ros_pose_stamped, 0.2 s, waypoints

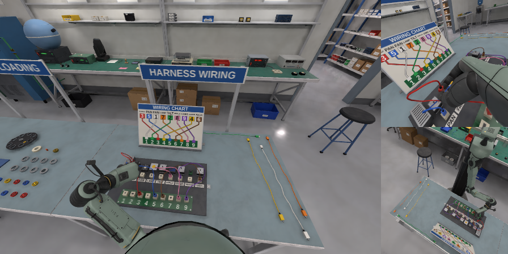R 548 271 942, 71 20 -68, 22 -97 -5, 2, tips 20 42 148, 21 72 150, 8 54 76, -13 51 67. Base. Head -6 42. Camera 113 -8 1580, 74 -7 -67, -10 -100 0
pose: {position: {x: 0.5483, y: 0.2710, z: 0.9415}, orientation: {x: -0.911, y: -0.094, z: -0.397, w: 0.067}}
gripper: {position: 0.0016}
thumb: {thumb_x: 0.0199, thumb_y: 0.0422, thumb_z: 0.1482}
index: {index_x: 0.0212, index_y: 0.0717, index_z: 0.1501}
middle: {middle_x: 0.0081, middle_y: 0.0541, middle_z: 0.0762}
ring: {ring_x: -0.0135, ring_y: 0.0514, ring_z: 0.0673}
base: {forward: 0.0000, left: 0.0000, turn_left: 0.000}
head: {pan: -0.099, tilt: 0.733}

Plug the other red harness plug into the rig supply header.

pose: {position: {x: 0.5596, y: 0.3213, z: 0.9207}, orientation: {x: -0.917, y: -0.126, z: -0.374, w: 0.057}}
gripper: {position: 0.0000}
thumb: {thumb_x: 0.0223, thumb_y: 0.0565, thumb_z: 0.1435}
index: {index_x: 0.0234, index_y: 0.0579, index_z: 0.1457}
middle: {middle_x: 0.0081, middle_y: 0.0541, middle_z: 0.0760}
ring: {ring_x: -0.0134, ring_y: 0.0505, ring_z: 0.0679}
base: {forward: 0.0001, left: 0.0000, turn_left: 0.000}
head: {pan: -0.100, tilt: 0.733}
